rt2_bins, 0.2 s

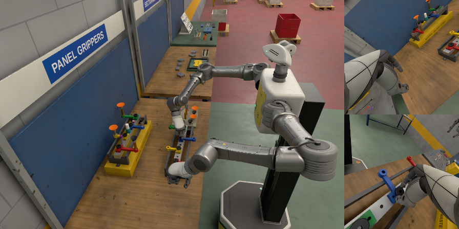R 583 3 114, 1 -2 -100, -41 91 -2, 13, tips 15 29 134, 17 69 135, 7 48 68, -11 46 60. L 502 551 333, 0 0 -100, -98 20 0, 26, tips 14 -21 134, 16 -80 136, 7 -47 80, -11 -44 71. Base. Camera 380 1150 1134, 18 -79 -58, -98 -18 -5

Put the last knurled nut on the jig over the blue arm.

0 128 128 127 130 127 60 255 128 128 128 128 128 128 128 128 128 128 128 128 128 128 128 128 128 128 190 128 128 128 128 128 128 128 128 128 128 128 128 128 128 128
